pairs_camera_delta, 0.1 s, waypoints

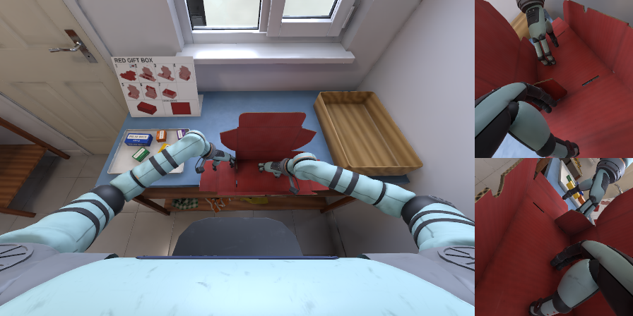R 137 67 694, 5 36 93, -91 -37 19, 59, tips 12 3 105, 17 74 106, 4 76 105. L -60 40 688, -5 56 82, -95 22 -21, 60, tips 13 -3 104, 17 -76 105, 3 -75 105. Base. Head 0 56. Camera 1409, 0 -50 -87

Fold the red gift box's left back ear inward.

R: position x=+3 y=+6 z=+9 rotation rx=-0.3 ry=+0.6 rz=-0.1 grip=+2 thumb thumb_x=+3 thumb_y=+0 thumb_z=+0 index index_x=+2 index_y=+5 index_z=+0 middle middle_x=+0 middle_y=+0 middle_z=+0 | L: position x=+58 y=+0 z=+11 rotation rx=+6.2 ry=-0.4 rz=-0.5 grip=+1 thumb thumb_x=+0 thumb_y=+0 thumb_z=+0 index index_x=+0 index_y=+0 index_z=+0 middle middle_x=+1 middle_y=+0 middle_z=+0 | base forward=+0 left=+0 turn_left=+0.0 | head pan=+0.3 tilt=-0.2
